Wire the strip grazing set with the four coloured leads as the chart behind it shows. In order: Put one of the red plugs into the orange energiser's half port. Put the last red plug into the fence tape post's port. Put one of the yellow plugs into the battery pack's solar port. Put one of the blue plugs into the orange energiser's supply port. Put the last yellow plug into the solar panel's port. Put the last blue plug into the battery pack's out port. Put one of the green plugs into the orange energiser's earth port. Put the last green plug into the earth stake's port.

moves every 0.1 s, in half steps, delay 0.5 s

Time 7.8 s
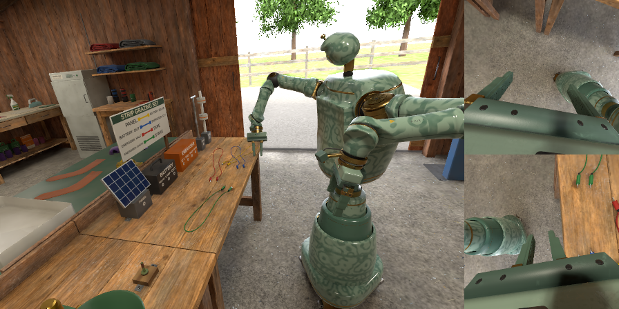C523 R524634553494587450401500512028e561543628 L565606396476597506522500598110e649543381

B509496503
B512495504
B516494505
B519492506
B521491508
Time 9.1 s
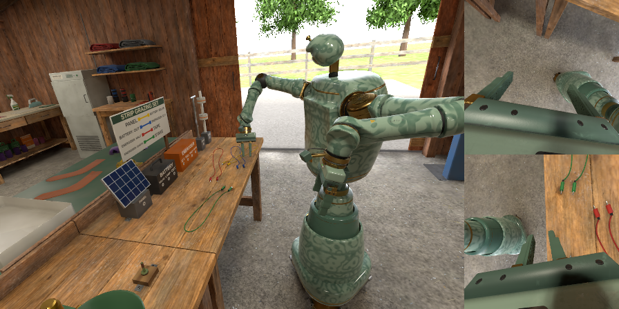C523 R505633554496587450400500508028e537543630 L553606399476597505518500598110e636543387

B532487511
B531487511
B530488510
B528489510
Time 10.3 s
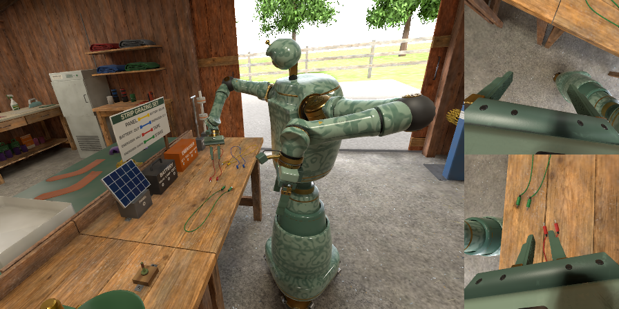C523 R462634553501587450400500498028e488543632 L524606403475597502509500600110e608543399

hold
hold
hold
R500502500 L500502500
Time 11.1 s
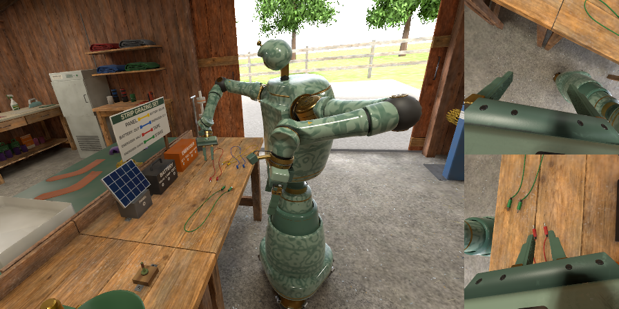C523 R455633552502587450400500497028e481543632 L519606403475597502507500600110e604543401

R502538499e493536501 L501538502e475474520
R501524502e497528505 L501524502e481478525
R501506502 L503508500e488478520
Le495486509
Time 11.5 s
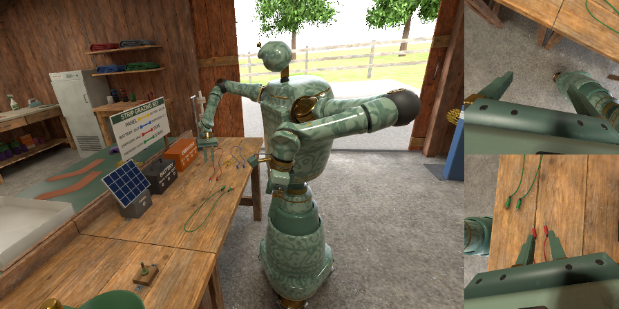C523 R455638552502587450400500497028e480549632 L519611403476597502507500600110e601537402

hold
hold
hold
R497522492
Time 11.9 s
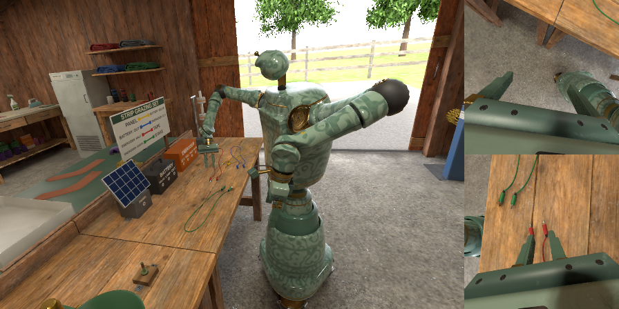C523 R455646552502587450400500497028e479554633 L519618403476597502508500600110e597532407

R495544484
R492556481
R494556482e472522461
R497548490e474508457
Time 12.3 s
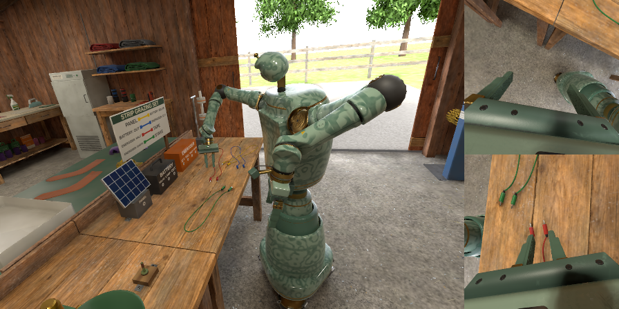C523 R455645552502587450400500497028e479554633 L519618403476597502508500600110e597531407

R500536497e479498460
R500526500e484494467
R500518500e489496476
Re495496487
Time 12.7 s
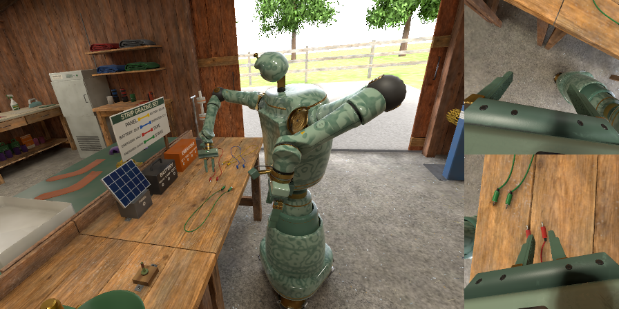C523 R454654549502587450400500497028e473559626 L519618403476597502508500600110e597531407

hold
hold
hold
R500504500
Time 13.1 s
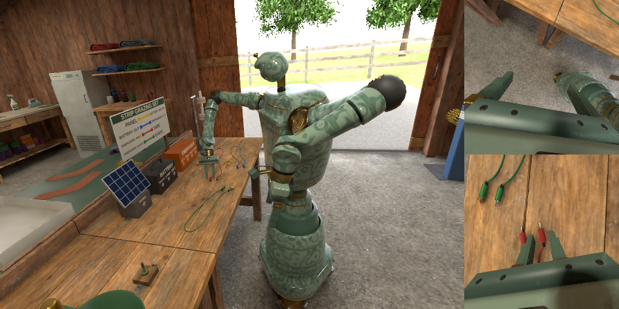C523 R454662548502587450400500497028e470559619 L519618403476597502508500600110e597531407

R500504500502500499472
hold
hold
hold
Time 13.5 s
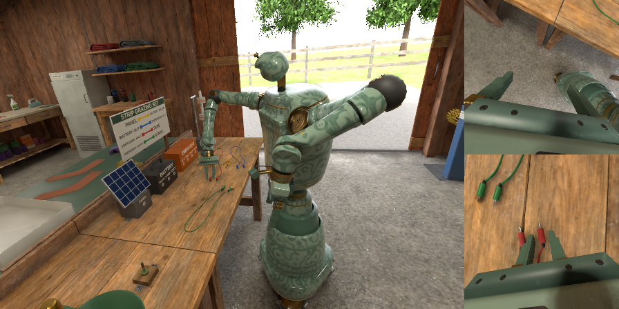C523 R454662548501586450400500497028e469558618 L520618403476597502508500600110e597531407

hold
hold
hold
hold
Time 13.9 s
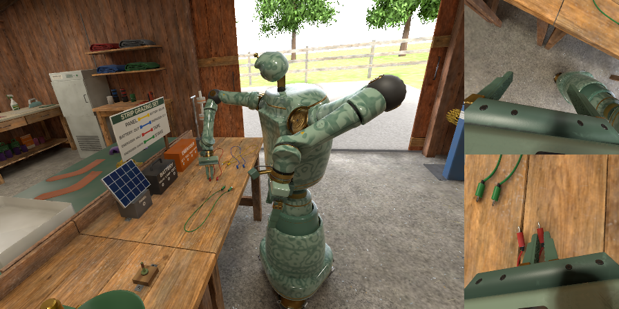C523 R453662548501587450400500497011e469558618 L519618403476597502508500600110e597531407

R504484499
R504462499
R502438499
R502430499
R500440497
R500458497
R500478500497500500500
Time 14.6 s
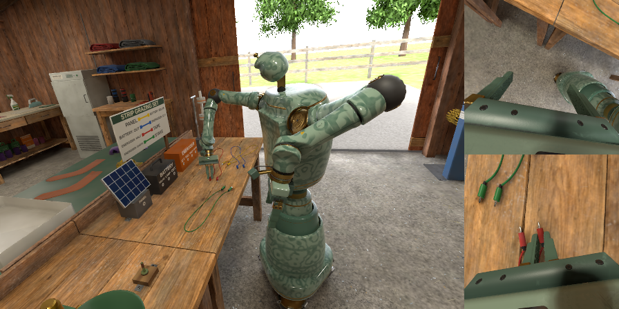C523 R453658548501587450400500497011e470555618 L519618403476597502508500600110e597531407

hold
R501500502500500500500
hold
hold
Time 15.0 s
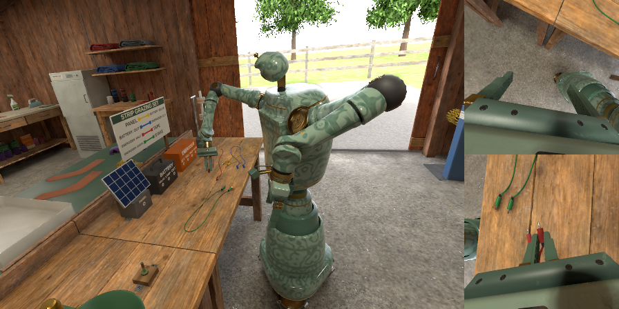C523 R454646547501587451400500497011e474547621 L519618403476597502508500600110e597531407

R500498500
hold
R500498503
R496498508500502500500
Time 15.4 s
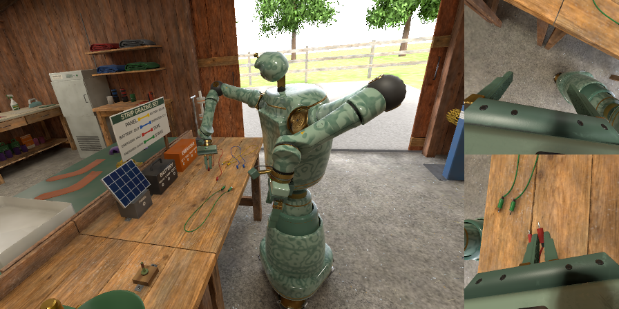C523 R454645548502587450400500497011e474547622 L519618403476597502508500600110e597531407

R494496518500506500500
R491494527500508500500
R488490537500510500500
R486488547500514500500
R484486558500518500500e535500549
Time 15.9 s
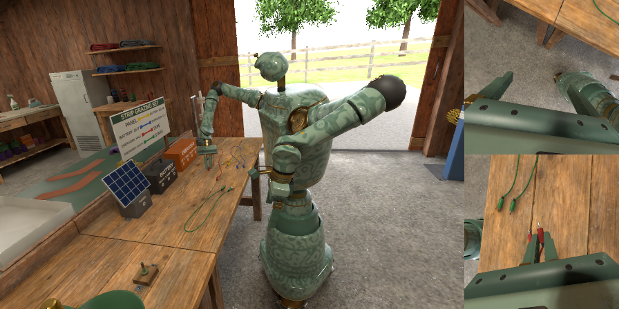C523 R453645548501587450400500498011e474547623 L519618403476597502508500600110e597531407

R483484569500522500500e546502558
R482482580501528502500e556506565
R485480585501530502500e562506563
R489480587500532500500
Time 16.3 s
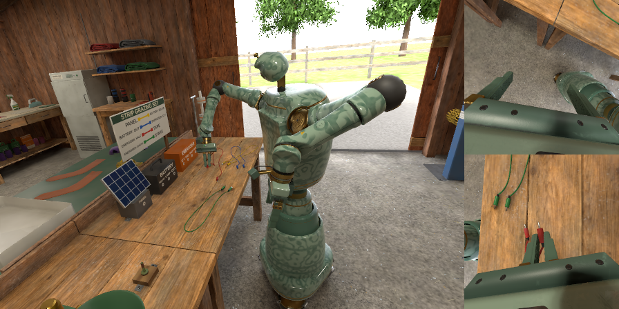C523 R450643556497587450400500506011e479546630 L519618403476597502508500600110e597531407

R493482579500530500500
R495486572502528499500e558506541
R498488562502528499500e551508533
R500490556503526500500e548510529
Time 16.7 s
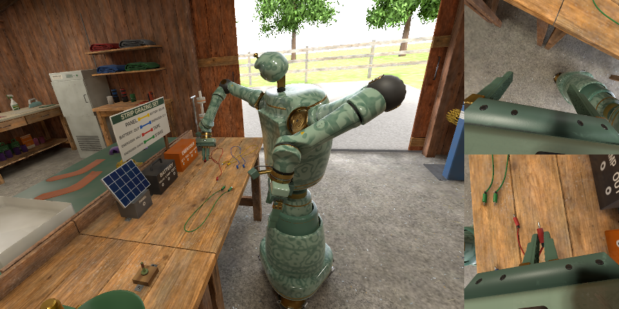C523 R446639573487586451403499525011e490548644 L519618403476597502508500600110e597531407

R502490552501524502500e548508526
R504492548500522500500e539502518
R506494546502524499500e535494513
R507496551502526499500e536482510
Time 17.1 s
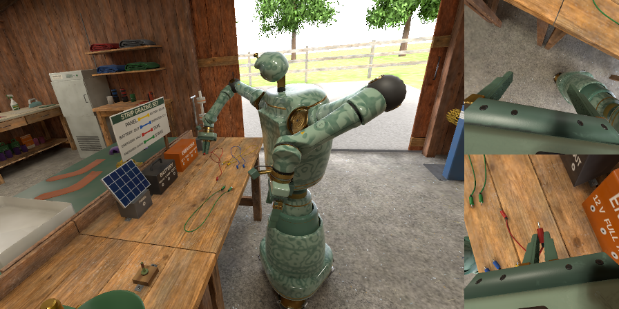C523 R445636589477586455411500545011e503550653 L519618403476597502508500600110e597531407

R511496560500532500500e538474506
R515498567501538502500e542472505
R520504568503544500500e543482507
R521510562502546499500e539494508
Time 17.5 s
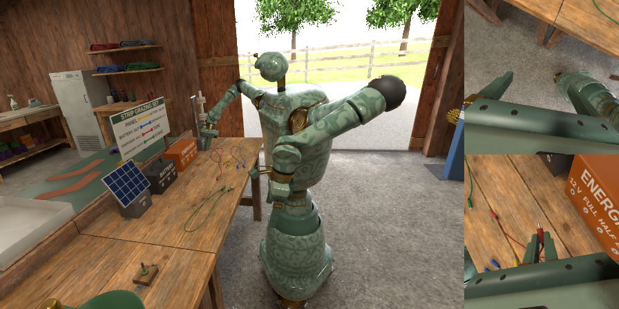C523 R445634600469586460421499561011e513550658 L519618403476597502508500600110e597531407

R521514550502544499500e532502508
R520516538500540500500
R515516529500536500500
R512518519502534499500e504512505
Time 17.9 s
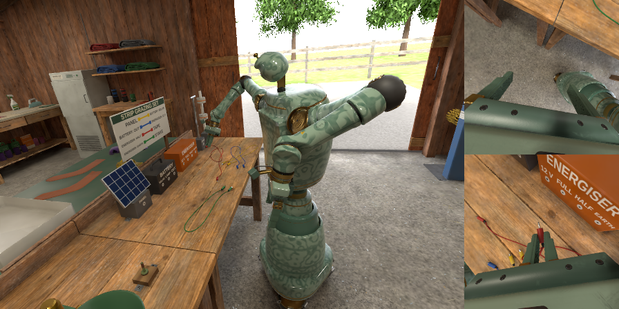C523 R448634614459586471441499580011e522546660 L520618403476597502508500600110e597531407

R507520509502536499500e492518503
R504522502500536500500e489530506
R498522491500536500500
R491518482500536500500
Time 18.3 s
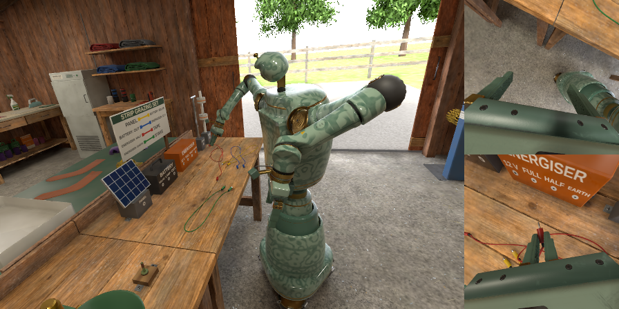C523 R452637623452586483467500594011e527546661 L519618403476597502508500600110e597531407

R485512474500532500500e479572506
R481508469500526500500e476574501
R480502468501522502500e472564497
R481498472501518502500
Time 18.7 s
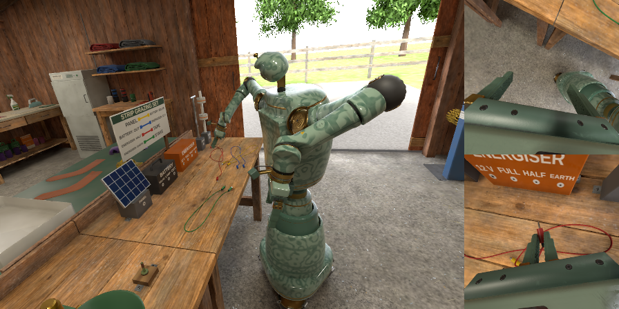C523 R453642623450587497493500600011e525553662 L519618403476597502508500600110e597531407

R482494474500514500500
R482494476500510500500 L500498500
R485494481500508500500
R489492483500506500500e478512492
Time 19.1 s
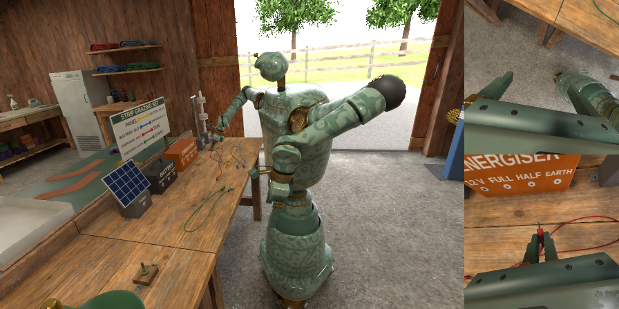C523 R449644617450587507514500599011e520568663 L519618403476597502508500600110e597531407

R491492485500506500500
R491494489
R496498495
hold
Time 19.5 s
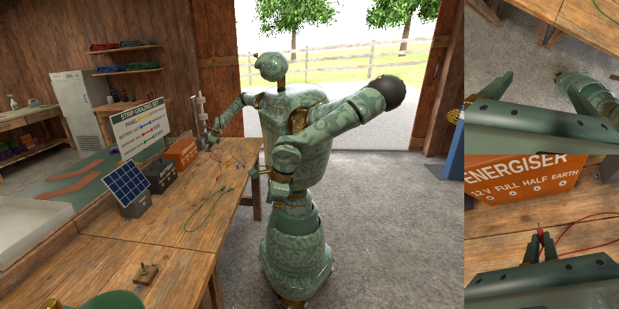C523 R445643612451587511522500598011e514576661 L519618403476597502508500600110e597531407

R500498500
hold
hold
R482512504
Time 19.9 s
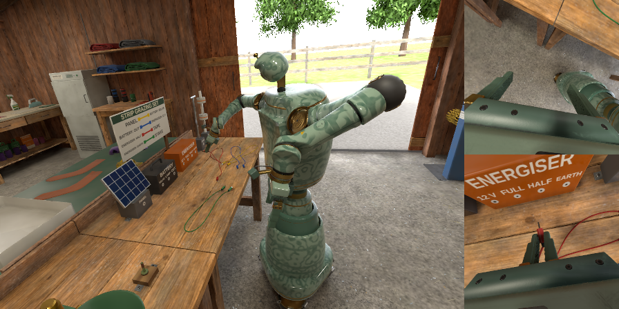C523 R444642610452587512525500597011e511577659 L519618403476597502508500600110e597531407

R463526508500502500500
R451534513
R450534514
R456530512501500502500
R465524510
R482514506
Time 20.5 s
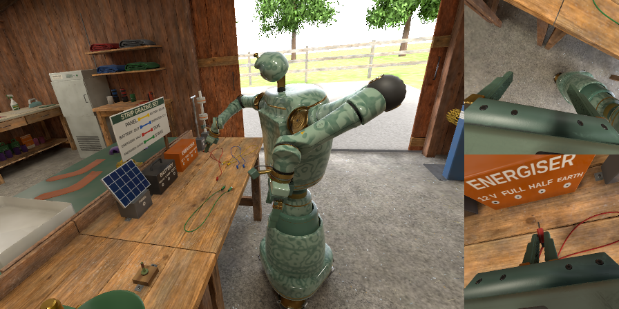C523 R441644610452587512525500597011e509579658 L520618403476597502508500600110e597531407

R494504502
hold
hold
hold
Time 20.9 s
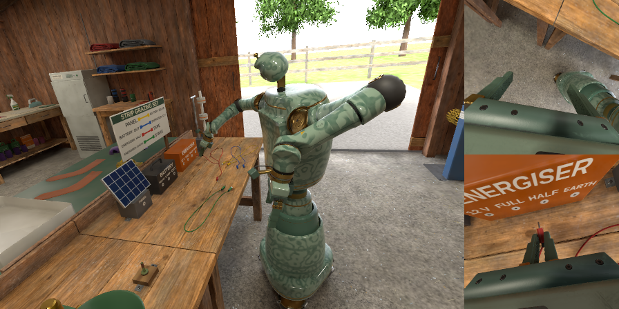C523 R431651613452587513526500597011e505584655 L519618403476597502508500600110e597531407

R496498511
R490498520
R488500524
R487500523500502500500
R485500519
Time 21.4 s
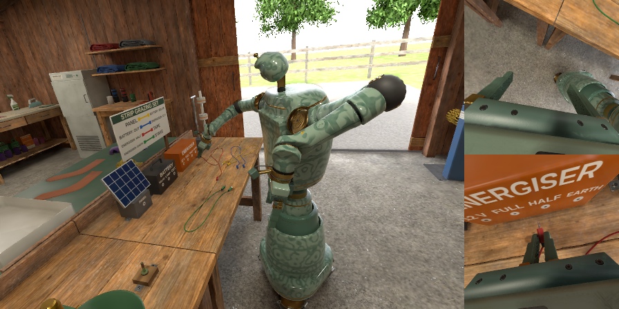C523 R429652613452587513526500597011e504585655 L519618403476597502508500600110e597531407

R484498515
R486500508
R488500504
R490500503
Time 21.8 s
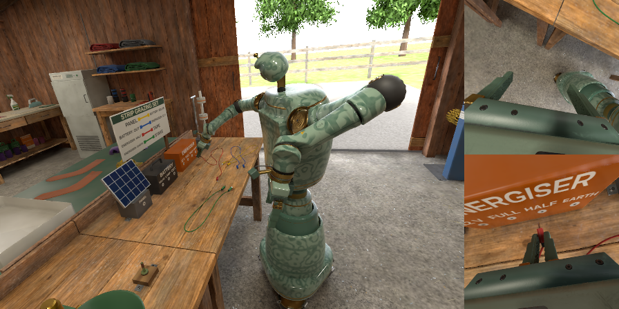C523 R427652617452587513526500597011e505584655 L519618403476597502508500600110e597531407

R490498503
R491500502
hold
hold
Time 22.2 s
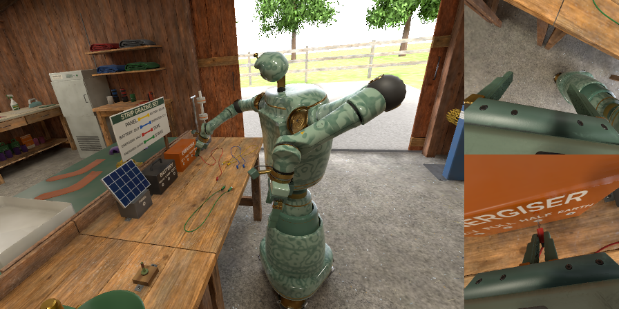C523 R424652620452587513527500596011e504584655 L519618403476597502508500600110e597531407

hold
R492500503
R487500503
R482500504
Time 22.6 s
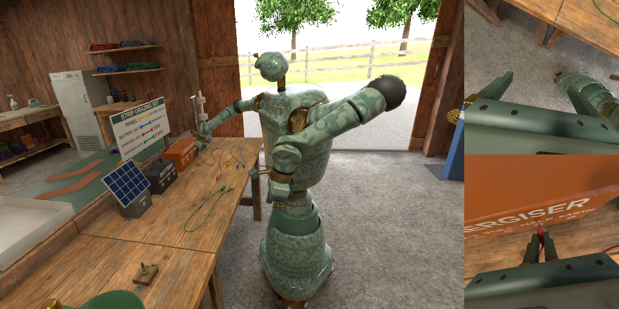C523 R422652620452587513527500596011e504585654 L519618403476597502508500600110e597531407

R478500504
R477500506
R477500506
R475500507
L494500502500500500500
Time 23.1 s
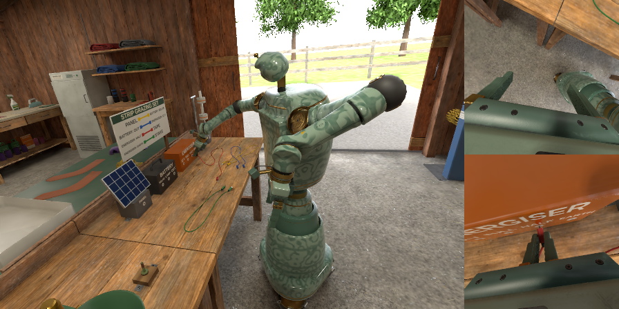C523 R421652621452587513527500596011e503585654 L520618403476597502508500600110e597531407

hold
R475500507502500506500
L496500501
R475500507
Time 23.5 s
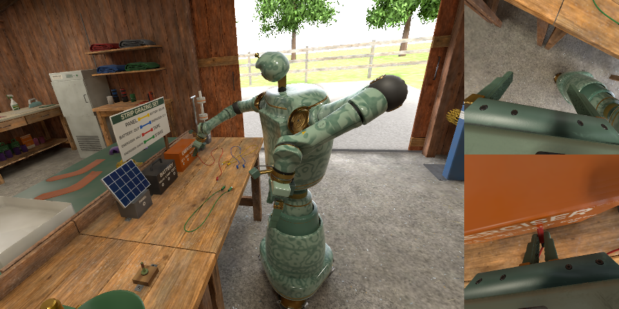C523 R420652621454588513527500596011e502586653 L520618403475597502508500600110e597531407

R477500506
R482500504
R490500503
R496500501
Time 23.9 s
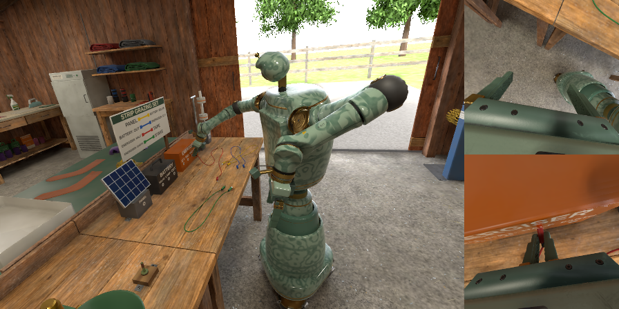C523 R420652621454588513527499596011e502586653 L520618403475597502508500600110e597531407

R500500497
R500500497
hold
hold
R500498497500500500517
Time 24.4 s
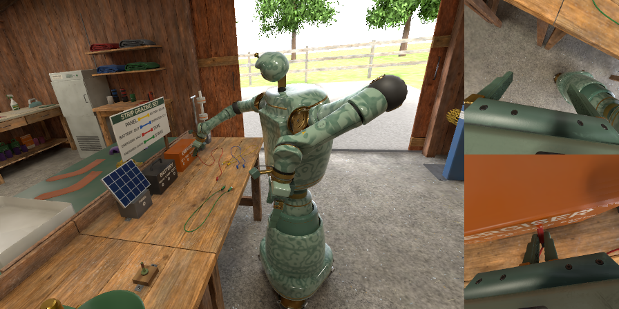C523 R420652621454588514527499596011e502586653 L520618403475597502507500600110e597531407

hold
hold
hold
R501500502
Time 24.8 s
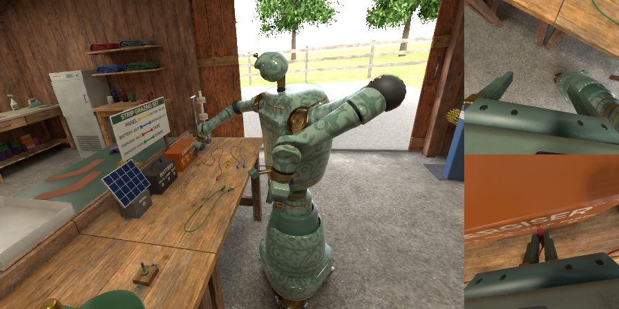C523 R420652621452587514527499596011e503586654 L519618403475597502507500600110e597531407

hold
hold
hold
R513478497
R525454493498498501500
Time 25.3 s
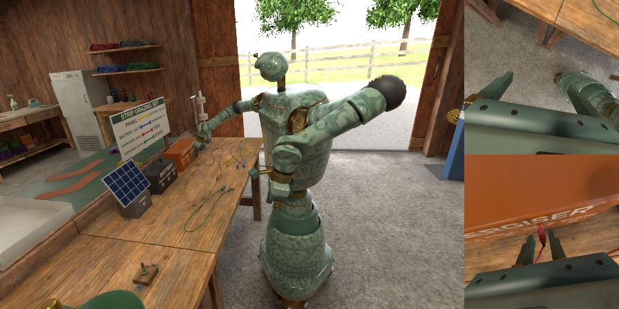C523 R420652620452587514527499596028e503586654 L519618403475597502508500600110e597531407

R535438483498494501500
R542436472500486500500
R540454461500474500500
R534474453499466498500
R527490451499462498500
R522498450500462500500
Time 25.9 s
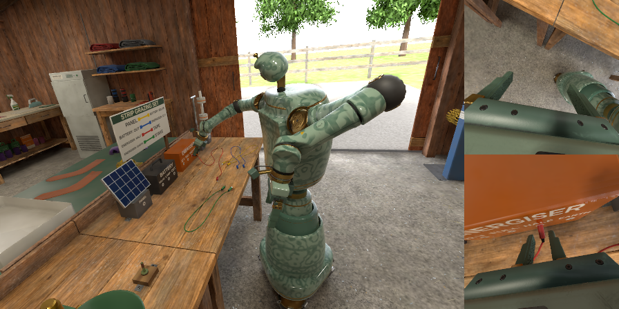C523 R424646619451586513526500597028e506581656 L519618403475597502508500600110e597531407

R522500450500462500500
R525500450499460498500
R523500452499460498500
R523502452499462498500
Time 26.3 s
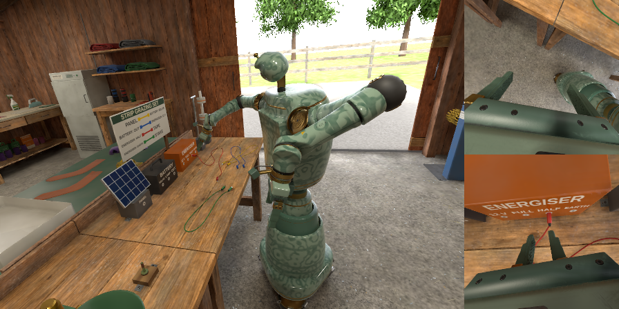C523 R432637611450587503506500600028e510577659 L519618403475597502508500600110e597531407

R525502450499462498500
R525500450498460501500
R525498450498460501500
R526500452499462498500
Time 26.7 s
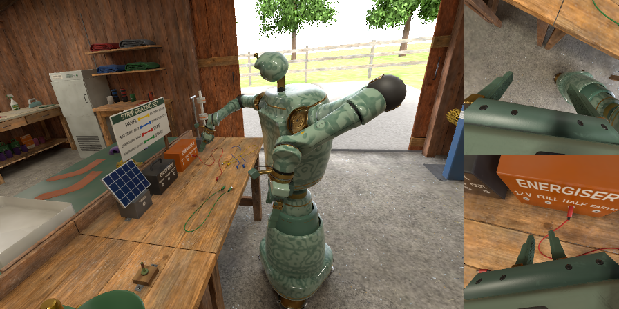C523 R437637600451587489477499597028e511577659 L519618403475597502508500600110e597531407

R526500452499462498500
R526500452500462500500
R526502452500462500500
R526504452499460498500e480506490
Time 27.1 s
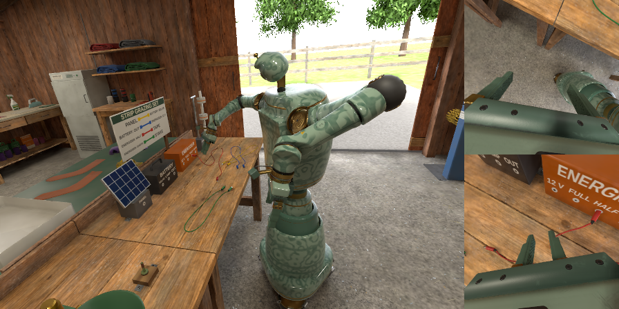C523 R442637589456586475450499586028e510578659 L519618403475597502508500600110e597531407

R524506453499462498500e479510489
R526508452498462501500
R530512454500462500500
R528516455500460500500
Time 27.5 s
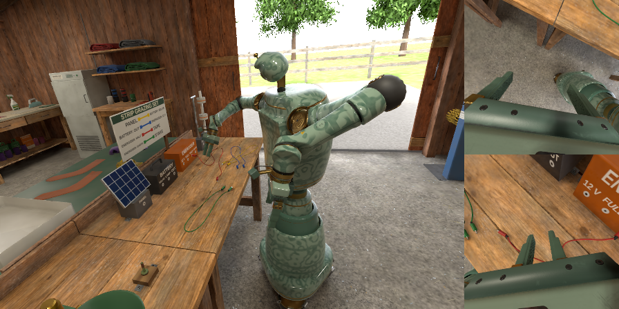C523 R448638579465587464427499568028e507580657 L519618403475597502508500600110e597531407

R526520455499462498500
R528524455499462498500
R527526456500462500500
R526526459500464500500
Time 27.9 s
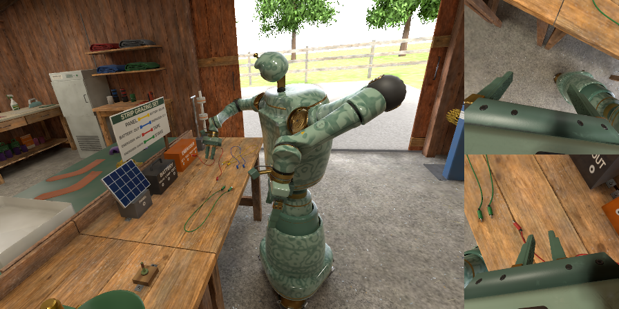C523 R454640568477587455411500545028e502584654 L519618403475597502508500600110e597531407

R519518470500474500500
R514512479498482501500
R507506489
R503502498500498500500
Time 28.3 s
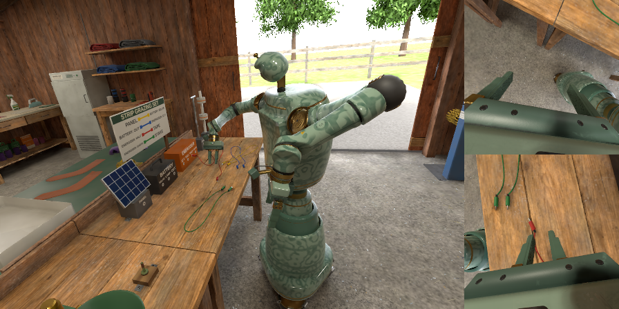C523 R459644559491587451402500517028e496590648 L519618403475597502508500600110e597531407

hold
hold
hold
R499518496
